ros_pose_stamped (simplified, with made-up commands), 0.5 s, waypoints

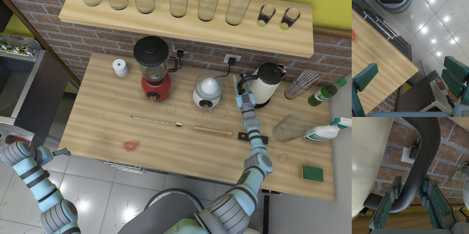R 428 -699 1073, 89 -46 4, 45 84 -30, 34. L 553 209 1122, 0 0 -100, 0 100 0, 120. Camera 177 -128 2026, 27 -19 -94, -57 -82 0
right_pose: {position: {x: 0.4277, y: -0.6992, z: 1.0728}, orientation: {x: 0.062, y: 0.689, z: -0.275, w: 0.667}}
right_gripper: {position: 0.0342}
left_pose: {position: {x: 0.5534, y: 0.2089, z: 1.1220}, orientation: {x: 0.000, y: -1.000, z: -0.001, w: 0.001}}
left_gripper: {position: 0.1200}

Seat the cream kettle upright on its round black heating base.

right_pose: {position: {x: 0.4268, y: -0.6983, z: 1.0748}, orientation: {x: 0.042, y: 0.690, z: -0.293, w: 0.660}}
right_gripper: {position: 0.0000}
left_pose: {position: {x: 0.5520, y: 0.2117, z: 1.1222}, orientation: {x: 0.000, y: -1.000, z: 0.000, w: 0.000}}
